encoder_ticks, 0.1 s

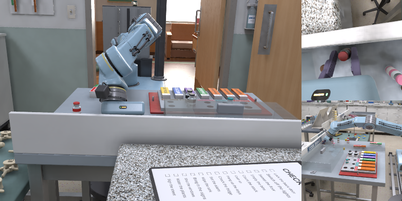R joints -21 70 -49 54 -100 -48 -21, 857 53 893, 59 4 -81, 8 -100 0, 36. Torso joints 488. Base. Camera 1495 142 1189, -95 0 -30, -1 100 3
1805,2841,1492,2657,909,1507,1804,36,488,0,0,2048

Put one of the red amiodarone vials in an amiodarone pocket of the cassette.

1805,2841,1492,2657,909,1507,1805,22,488,0,0,2048
